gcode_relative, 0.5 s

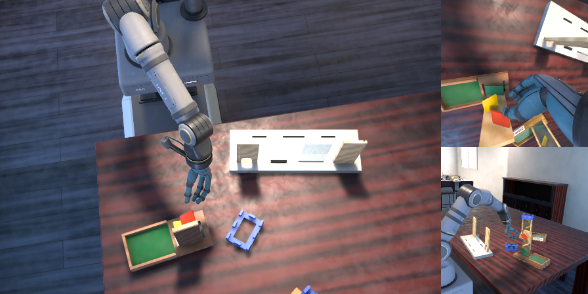R 583 74 167, 72 -47 -51, -22 55 -81, 23, tips 13 22 105, 18 57 105, 3 57 105. Base. Camera 975 129 1398, -39 3 -92, 15 99 -3

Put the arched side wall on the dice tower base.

G91 G1 X-16.3 Y31.6 Z8.8 A13.3 B7.6 C13.8 S25.7
